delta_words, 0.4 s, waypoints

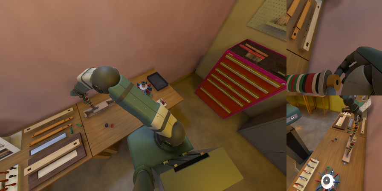R -493 682 439, -2 90 44, -100 -1 -3, 12, tips 17 27 106, 18 65 108, 7 44 69. Base. Camera 978, 0 84 54, 100 0 0

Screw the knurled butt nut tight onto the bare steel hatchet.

R right 1 down 2 near 6 tipnear 30 cw 37 tipleft 9 close 4t501502499i500497499m500500497 B500500500
